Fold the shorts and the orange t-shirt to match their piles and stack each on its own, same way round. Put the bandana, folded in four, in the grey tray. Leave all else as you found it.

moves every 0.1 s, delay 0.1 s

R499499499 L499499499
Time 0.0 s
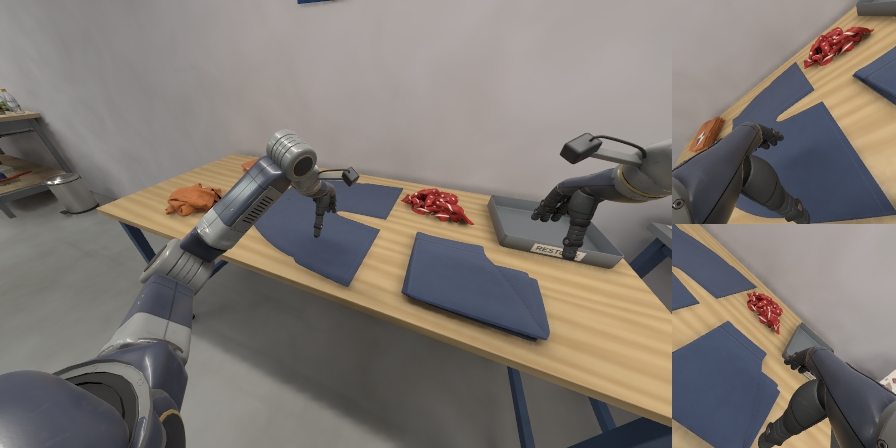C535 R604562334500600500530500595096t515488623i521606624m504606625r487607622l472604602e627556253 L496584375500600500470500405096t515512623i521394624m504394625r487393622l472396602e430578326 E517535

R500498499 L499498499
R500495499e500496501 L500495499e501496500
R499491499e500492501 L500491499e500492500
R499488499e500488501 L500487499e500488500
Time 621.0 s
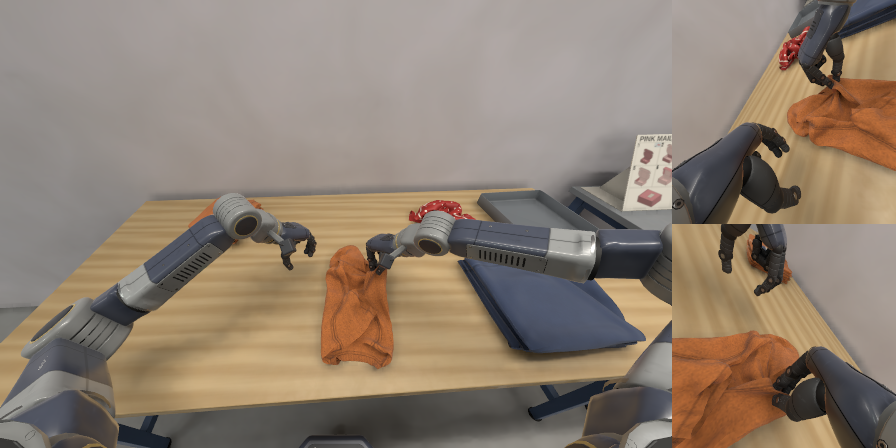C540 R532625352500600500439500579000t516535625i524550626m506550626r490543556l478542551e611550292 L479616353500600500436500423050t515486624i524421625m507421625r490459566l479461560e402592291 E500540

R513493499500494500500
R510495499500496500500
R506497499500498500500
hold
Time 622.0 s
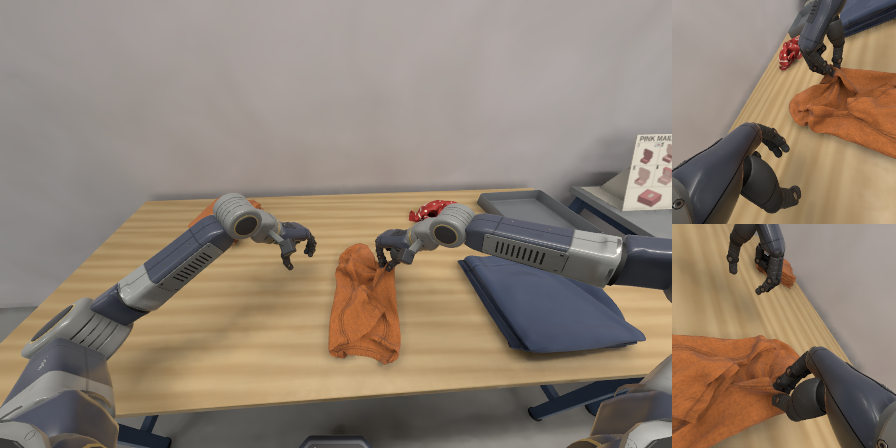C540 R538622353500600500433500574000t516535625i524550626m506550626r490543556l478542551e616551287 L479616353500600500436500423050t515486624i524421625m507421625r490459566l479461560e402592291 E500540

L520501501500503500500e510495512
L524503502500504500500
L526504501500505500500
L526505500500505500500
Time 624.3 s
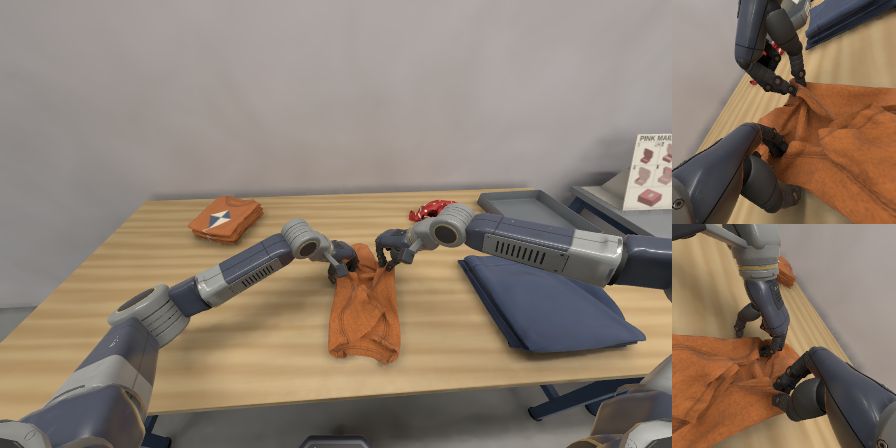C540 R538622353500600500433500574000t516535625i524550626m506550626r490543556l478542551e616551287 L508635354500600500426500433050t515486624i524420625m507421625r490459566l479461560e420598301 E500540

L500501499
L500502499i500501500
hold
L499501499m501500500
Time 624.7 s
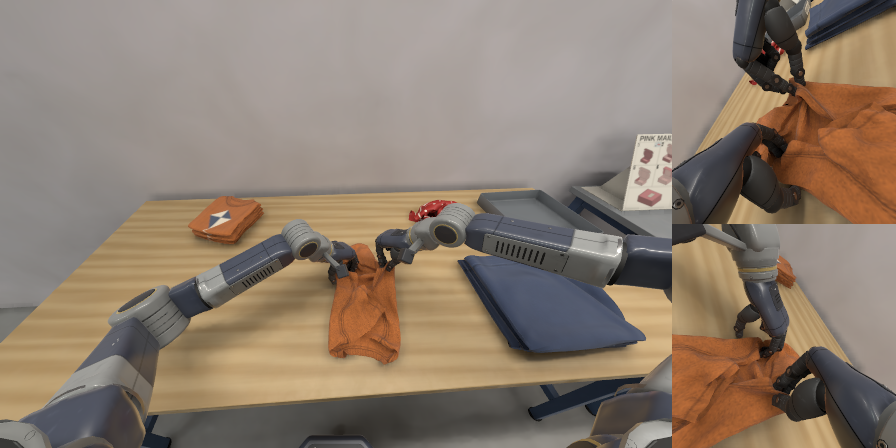C540 R538622353500600500433500574000t516535625i524550626m506550626r490543556l478542551e616551287 L508636355500600500426500433050t515486624i524420626m506420626r490459566l479461560e421598301 E500540

L499501499
hold
Li500501499
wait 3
L499501499m500499499
L499502499
hold
hold
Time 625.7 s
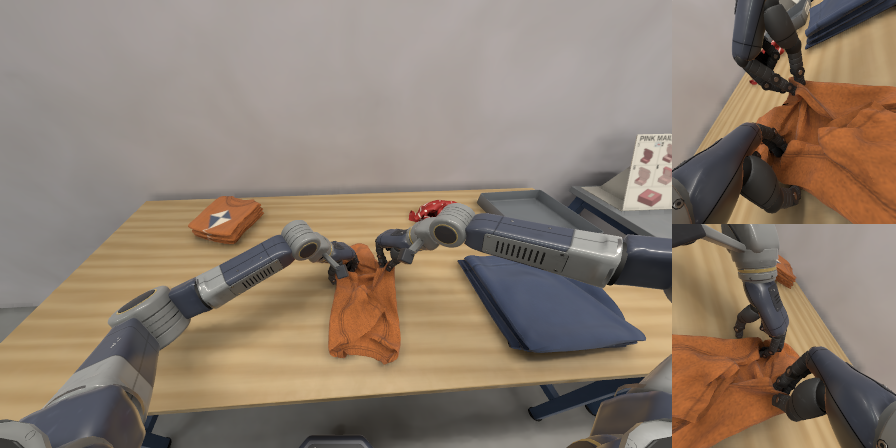C540 R538622353500600500433500574000t516535625i524550626m506550626r490543556l478542551e616551287 L508636355500600500426500433050t515486624i524421625m507421625r490459566l479461560e420599301 E500540

L499502499i500500501m499500501
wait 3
Lt500495500i500505499m500504500
hold
Lt500495500i500505500m500504500
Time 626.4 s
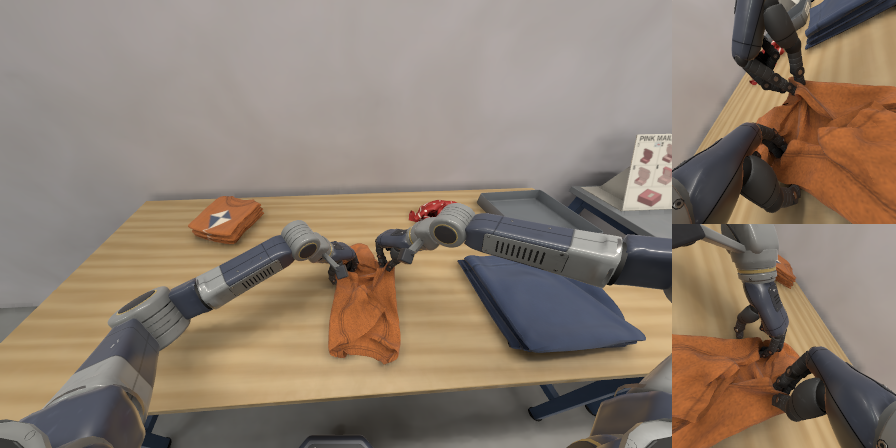C540 R538622353500600500433500574000t516535625i524550626m506550626r490543556l478542551e616551287 L508636355501600500426501433046t515483624i524423625m506423625r490459566l479461560e420599301 E500540

L499502498t500496500i500504500m500504500
L499502498t500496500i500504500m500504500
Li500505500m500504500
L499502499t500496500m500504500
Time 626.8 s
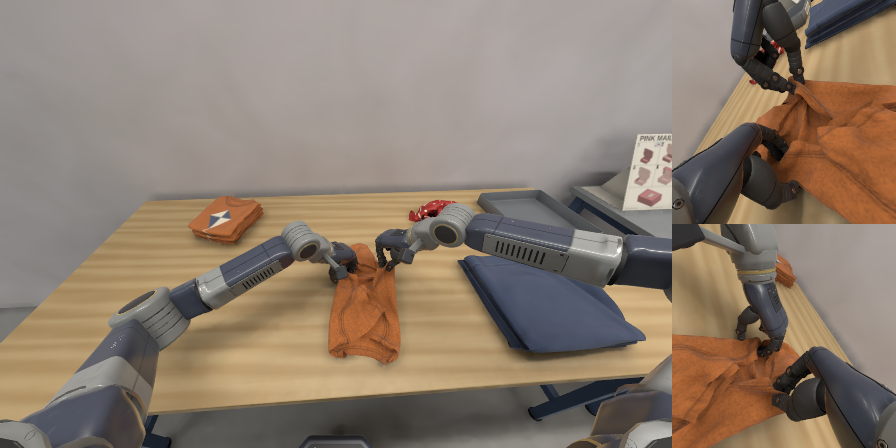C540 R538622353500600500433500574000t516535625i524550626m506550626r490543556l478542551e616551287 L508636355501600500426500433036t515478624i524428625m506428625r490459566l479461560e420599301 E500540

L499503499t500496500i500505500m500504500
Lt500496500i500505500m500504501
L499502498t500496500i500505500m500504501
Lt500496500i500505500m500504500
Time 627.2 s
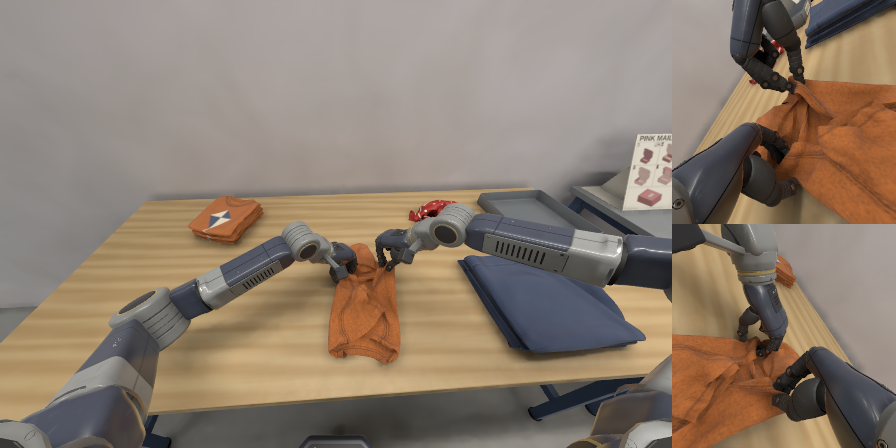C540 R538622353500600500433500574000t516535625i524550626m506550626r490543556l478542551e615551287 L508637355501600500426501433027t515474624i524432626m506432625r490459566l479461560e420599301 E500540

L499503498t500496500i500506500m500505500
Lt500496500i500506500m500505500
Lt500496500i499506500m500505500
Lt500496500i499507500m500505500
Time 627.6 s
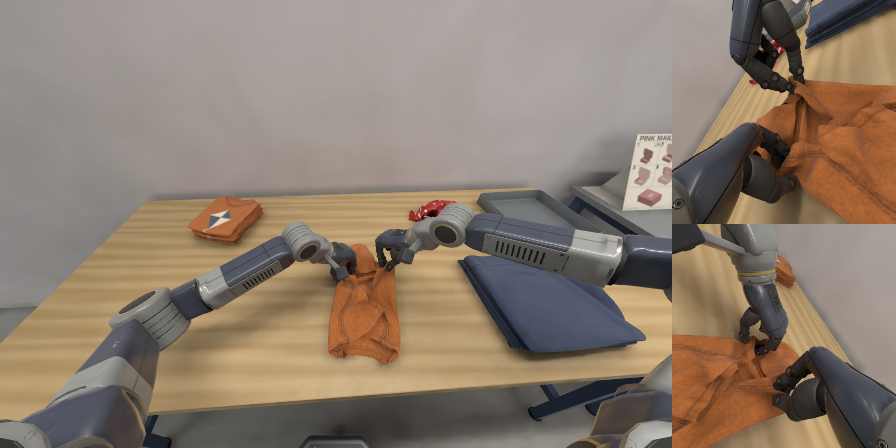C540 R538622353500600500433500574000t516535625i524550626m506550626r490543556l478542551e615551287 L508637355501600500426501433017t515470624i524438626m506438625r490459566l479461560e420599301 E500540

Lt500496500i500507499m500505500
L498504498t500495500i500508499m500505500
Lt500495500i500507499m500505500
L499503498t500494500i499506500m500505500
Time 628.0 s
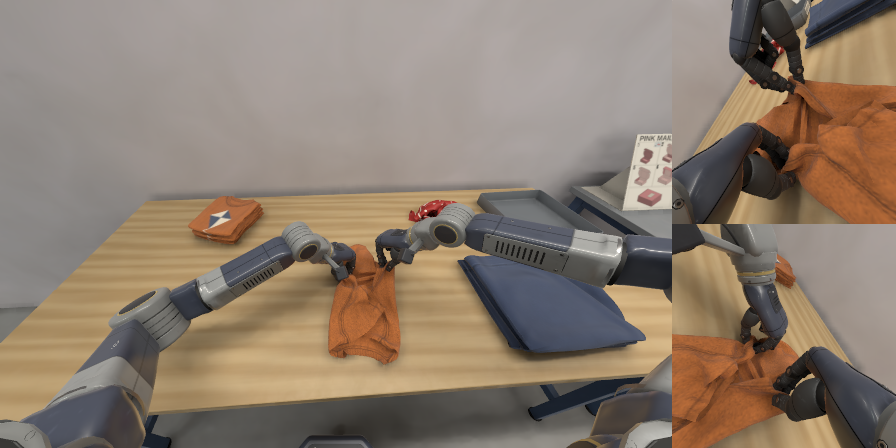C540 R538622353500600500433500574000t516535625i524550626m506550626r490543556l478542551e615551287 L508637355501600500426501433008t515466625i524444626m506443625r490459566l479461560e420599301 E500540

Lt500493500i499504500m500505500
Lt500492499i499501499m500506500
Lt500496499i500501499m500506500
Lt500493498i500502499m500503499
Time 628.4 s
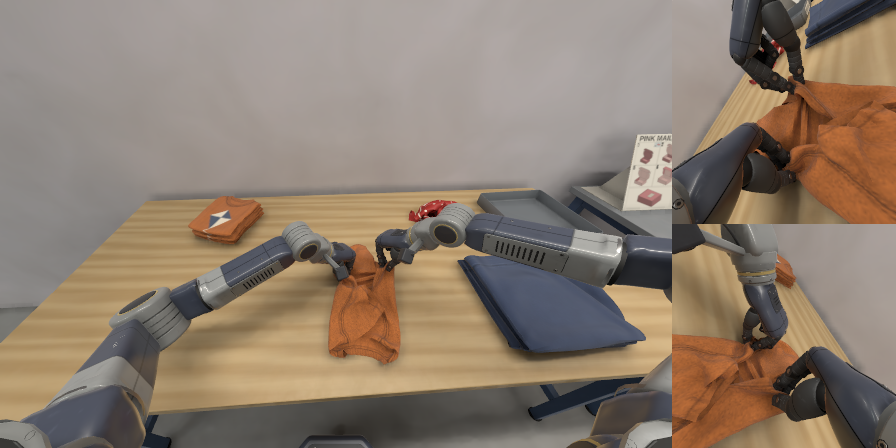C540 R538622353500600500433500574000t516535625i524550626m506550626r490543556l478542551e616551287 L509637355501600500426501433003t515465626i524447626m506448626r490459566l479461560e421599301 E500540

Lt502475491i497513495m499509494r500500498l500499498
Lt505460482i495519492m498515490r500500497l500500497
Lt507452474i493522489m498519488r500500497l501500497
Lr500500497l501500497
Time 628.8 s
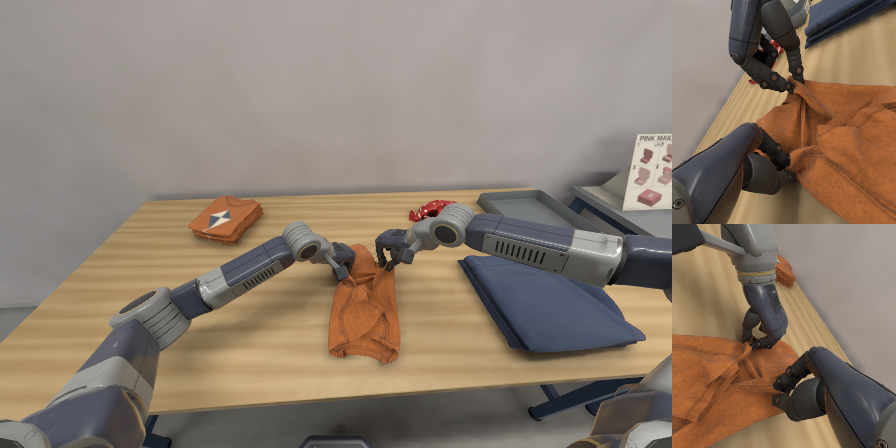C540 R538622353500600500433500574000t516535625i524550626m506550626r490543556l478542551e616551287 L508637355500600500426500433000t514465626i523450625m507450625r490459564l479461558e421599301 E500540

Lr500500497
Lm498519488r500500497l500500498
Lr500500497l500500498
Ll500499498
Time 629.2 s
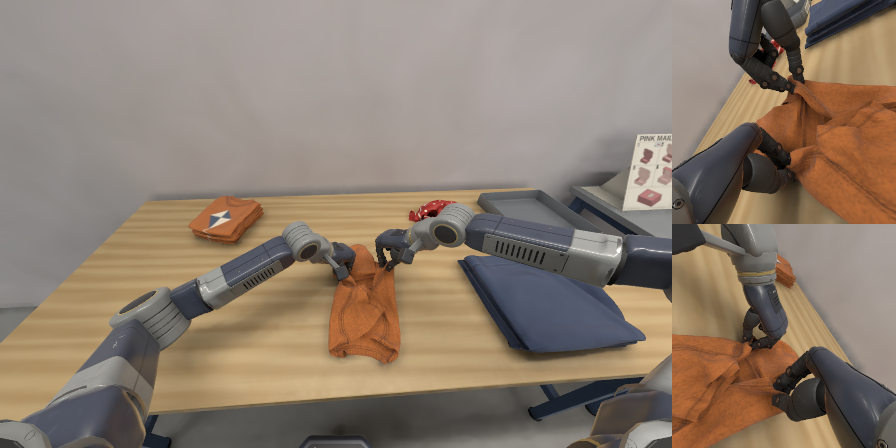C540 R538622353500600500433500574000t516535625i524550626m506550626r490543556l478542551e616551287 L508637355500600500426500433000t515464626i525451625m506450625r490460560l479461555e421599301 E500540

Lr500499497l500499498
Ll500499498
hold
Lr499499499l500499499
hold
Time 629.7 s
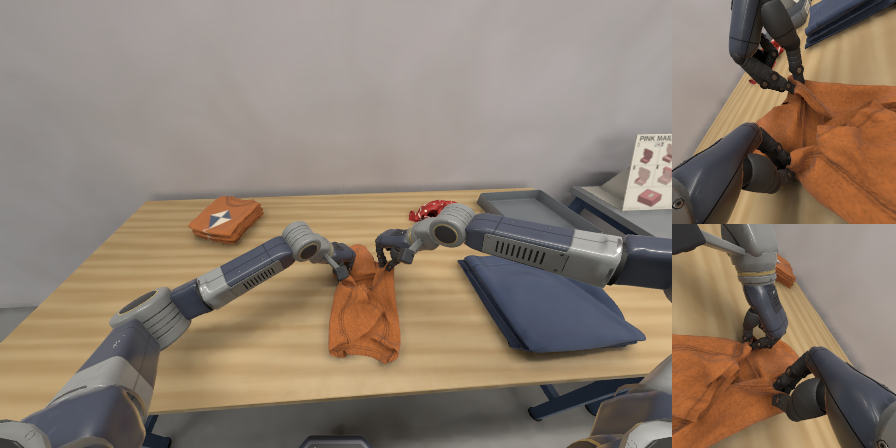C540 R538622353500600500433500574000t516535625i524550626m506550626r490543556l478542551e616551287 L508637355500600500426500433000t515464626i525451625m506450625r490458556l478459551e421599301 E500540

Lr499499499l500499499
Lr500499499
hold
Lr500499500
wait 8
L499500498
R500498499500499499500 L498496498
R500497499 L498489497t507453474
R499496499500499500500 L499484497
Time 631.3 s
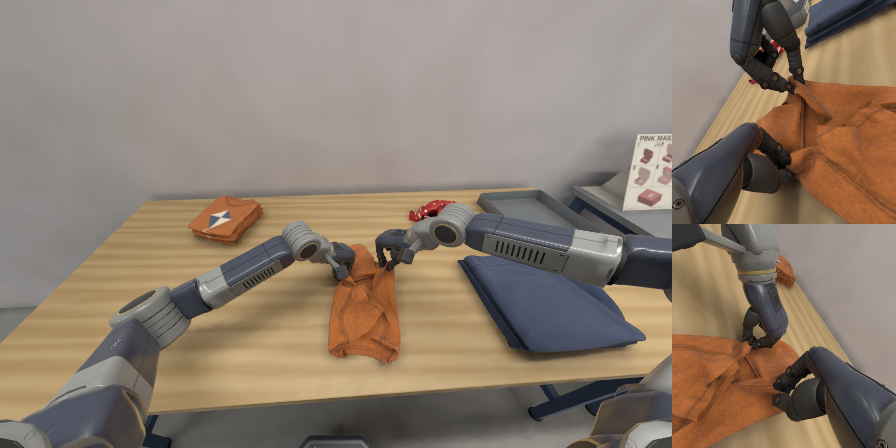C540 R538622353500600499433500574000t516535625i524550626m506550626r490543556l478542551e615551287 L508636354500600500426500433000t514464626i525451625m506450625r490457556l478458551e420599301 E500540

R499496499 L499481497
R500497499500498500500 L499481497
R500497499 L499482497
R500497499 L499483497t507454474
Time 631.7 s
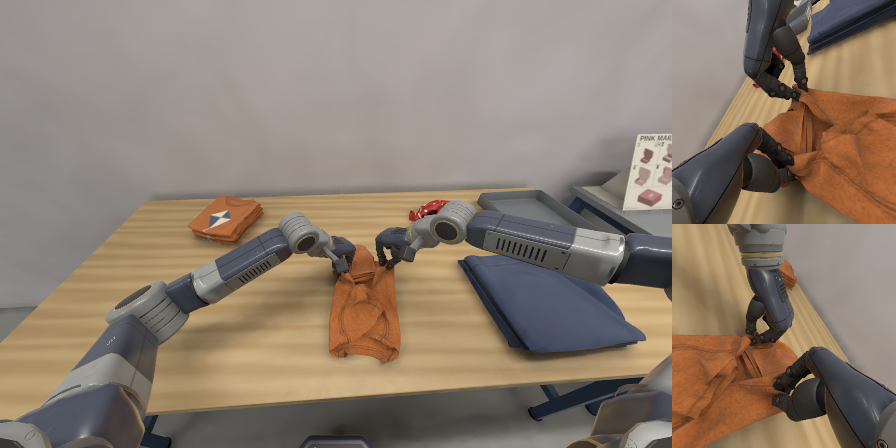C540 R538620353500600499431501573000t516535625i524550626m506550626r490543556l478542551e616551287 L508629354500600500426500433000t514463626i525451625m506450625r490457556l478458551e420596302 E500540

R500497499500499500500 L498486498500500501500
R499497499 L499489498
L500494498
hold
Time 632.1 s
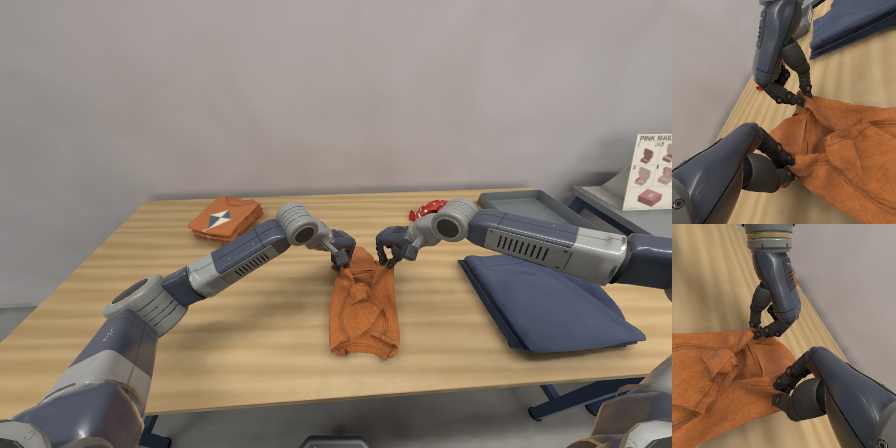C540 R538619353500600499430500572000t516535625i524550626m506550626r490543556l478542551e616551287 L507623353499600500426499433000t514463626i525451625m506450625r490457556l478458551e420593304 E500540

hold
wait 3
R500496498e499496500 L499495498e499494502
R499491496500499500500e499493499 L499489497
R499486495500498500500e501494497 L500483495
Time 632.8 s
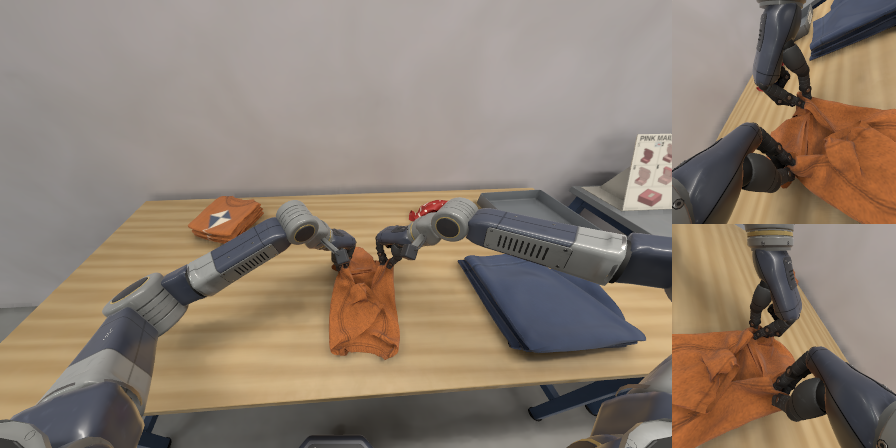C540 R538619352500600499430500572000t516535625i524550626m506550626r490543556l478542551e616550286 L507622353499600499426499433000t514463626i525451625m506450625r490457556l478458551e420592304 E500540

R498483494500498500500e503503497 L501479493
R498480494501497500500e504508497 L501477493500501499500
R499481494500497500500e503504497 L501478494
R499481494500498500500e501500498 L500478494
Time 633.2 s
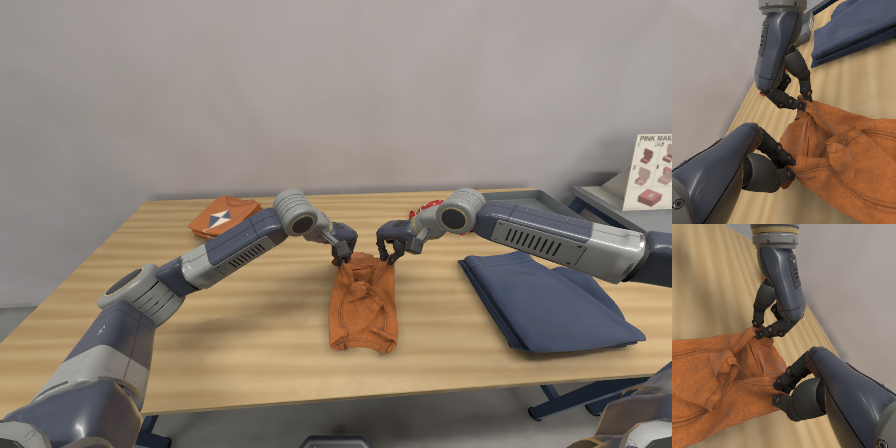C540 R537612351500600500428500569000t516535625i524550626m506550626r490543556l478542551e617550285 L508614351500600500426500433000t514463626i525451625m506450625r490457556l478458551e420588306 E500540

R498481494500498500500e501502499 L500478494
R499485495500498500500e501506500 L500482494
R499490496e500506501 L500487496
R499494497e500505501 L500493498
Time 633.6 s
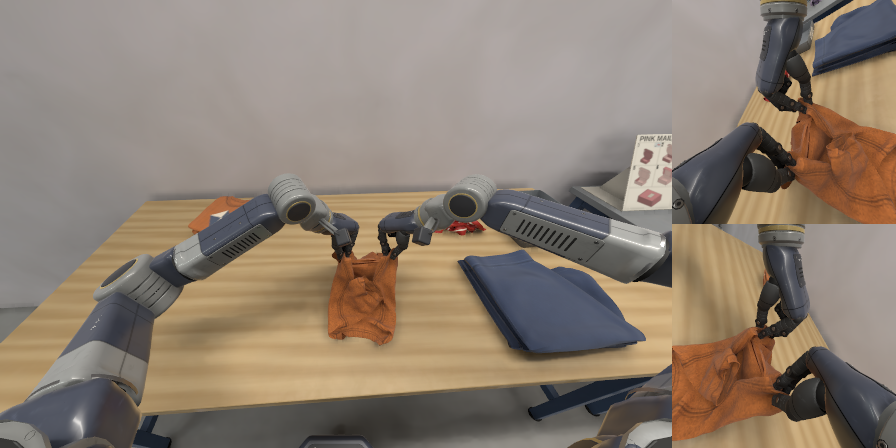C540 R537605349500600500426500567000t516535625i524550626m506550625r490543556l478542551e618551283 L508605349500600500426500433000t514462626i525451625m506450625r490457556l478458551e420583308 E500540

hold
hold
hold
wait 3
R500499495 L499499494
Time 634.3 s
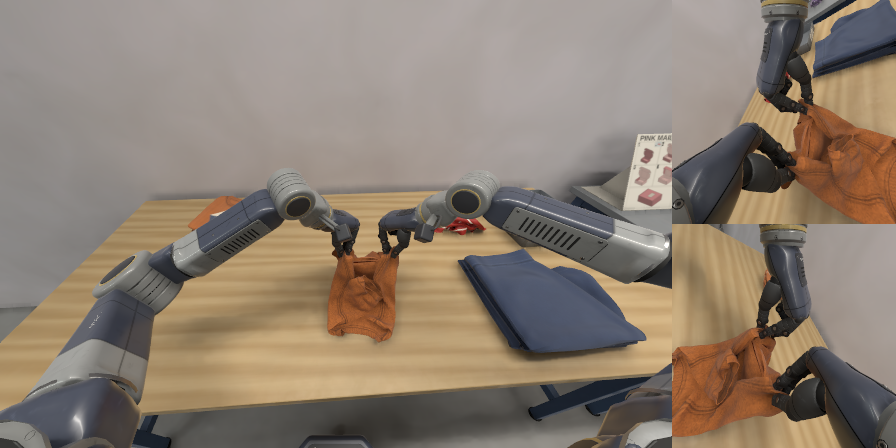C540 R537603348500600500426500567000t516535625i524550626m506550625r490543556l478542551e618552283 L508603348500600500426500433000t514462626i525451625m506450625r490457556l478458551e420582308 E500540

R500498490 L499498489
R500497485 L500497484
R499496481 L500496481
R499496479e505494490 L500496479
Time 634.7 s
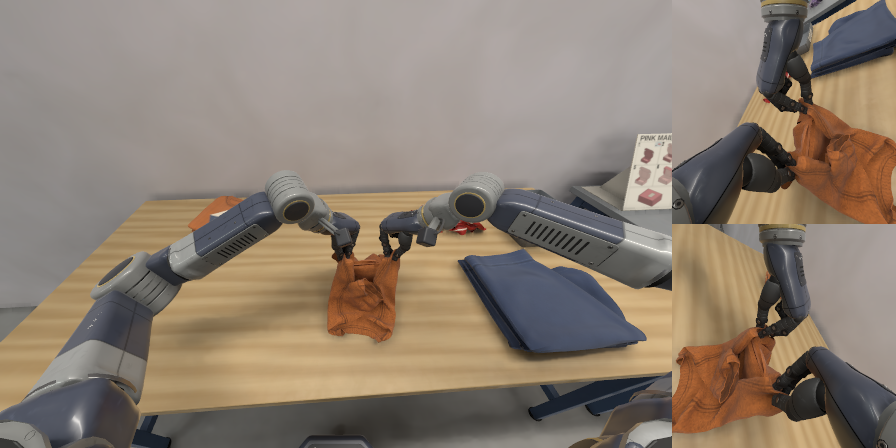C540 R537603344500600500426500567000t516535625i524550626m506550625r490543556l478542551e620551281 L508603344500600500426500433000t514462626i525451625m506450625r490457556l478458551e419583307 E500540

R499497479 L499497479
R500497479e506504490 L499497479
R500497480e506512492 L499497480
R499497484e504510495 L500497484
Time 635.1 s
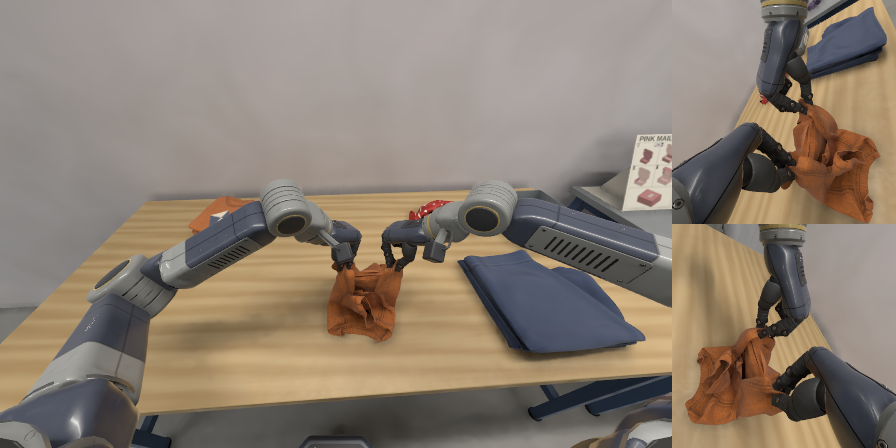C540 R537602336500600500426500567000t516535625i524550626m506550625r490543556l478542551e622551276 L508602336500600500426500433000t514462626i525451625m506450625r490457556l478458551e418583307 E500540

R499498488e502502496 L500498488
R500499493e501498497 L500499493500500500500
L499499497
R499499499
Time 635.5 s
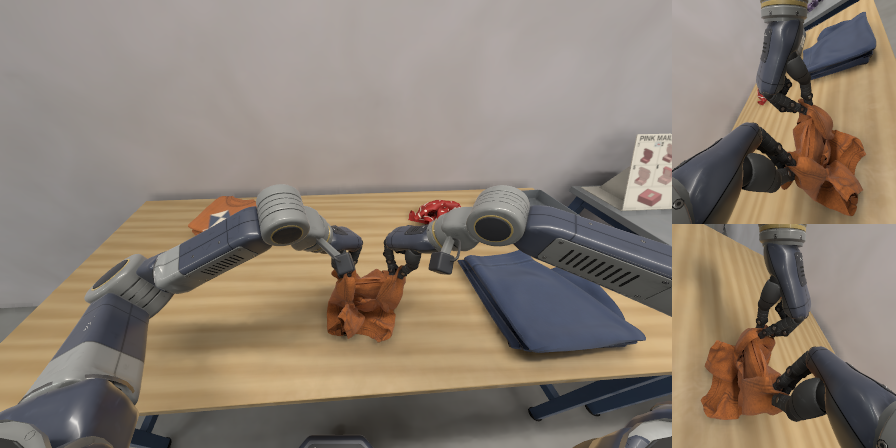C540 R537601331500600500426500567000t516535625i524550626m506550625r490543556l478542551e624552273 L508601331500600500426500433000t514462626i525451625m506450625r490457556l478458551e418583307 E500540

hold
hold
hold
R499496537 L500496537e504494504
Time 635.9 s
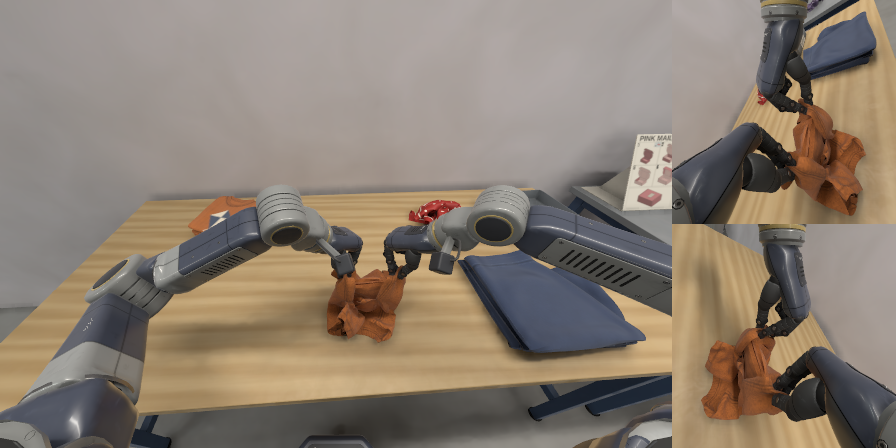C540 R537601331500600500426500567000t516535625i524550626m506550625r490543556l478542551e624552273 L508601331500600500426500433000t514462626i525451625m506450625r490457556l478458551e418583307 E500540

R499493575 L500493575e513488510
R499494588 L499493589e521486513
R499497560 L498496561e516490509
R500502521 L499500522
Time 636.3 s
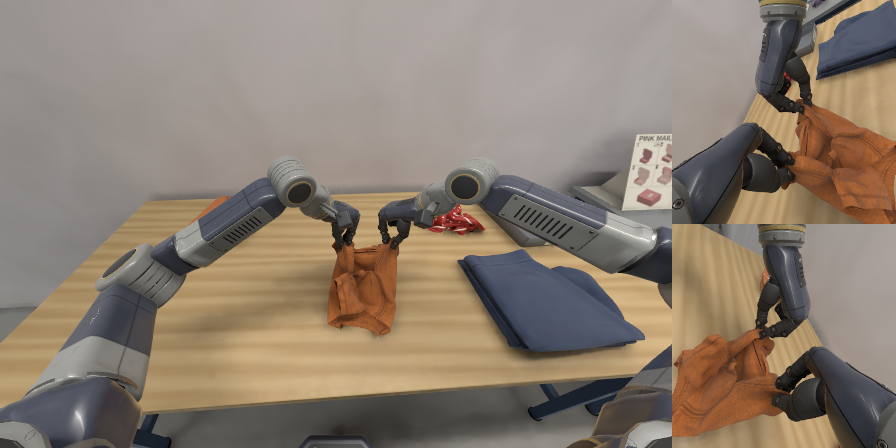C540 R537599356500600499426501567000t516535625i524550626m506550625r490543556l478542551e615554288 L508599356500600499426499433000t514462626i525451625m506450625r490457556l478458551e423579310 E500540

R501547498 L499546499
R500601492e502554499 L500602493e493559477
R499592495e499546499 L500592495e495549478
R499541498 L500540499
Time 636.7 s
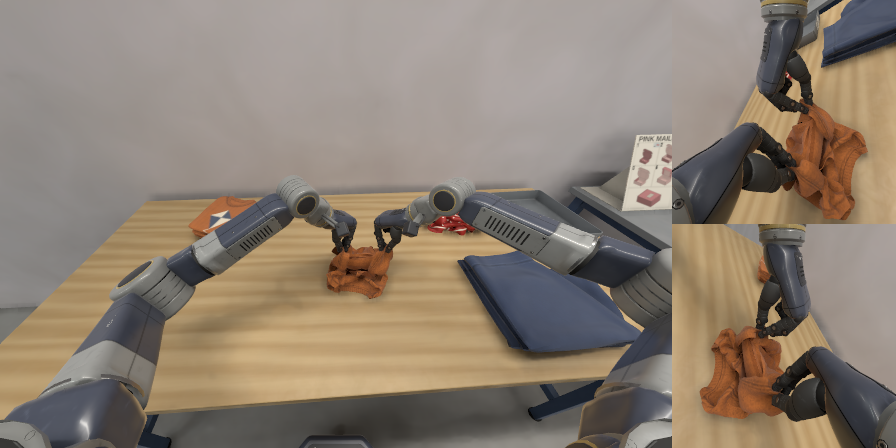C540 R537620362500600499426500567000t516535625i524550626m506549625r490543556l478542551e613566292 L508620362500600500426500433000t514462626i525451625m506450625r490457556l478458551e423590308 E500540

hold
hold
hold
hold
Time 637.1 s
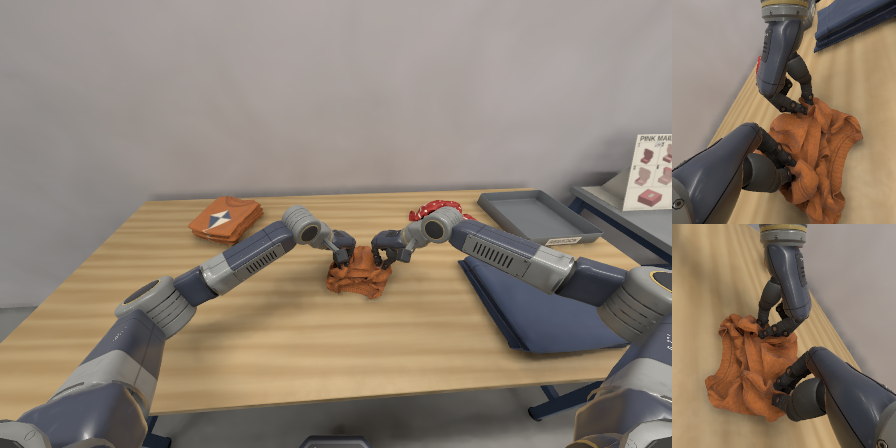C540 R537630360500600500426500567000t516535625i524550626m506549625r490543556l478542551e613571290 L508630361500600500426500433000t514462626i525451625m506450625r490457556l478458551e423595304 E500540

hold
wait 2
R499500499
hold
hold
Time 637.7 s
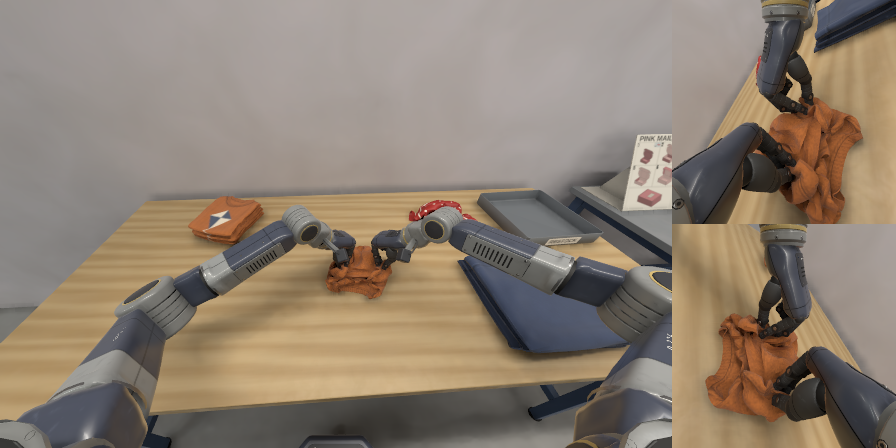C540 R537630361500600500426500567000t516535625i524550626m506549625r490543556l478542551e613571291 L508630361500600500426500433000t514462626i525451625m506450625r490457556l478458551e423595304 E500540

hold
hold
R499495499 L499495499
R499489500 L499489499
R500482501 L500482501
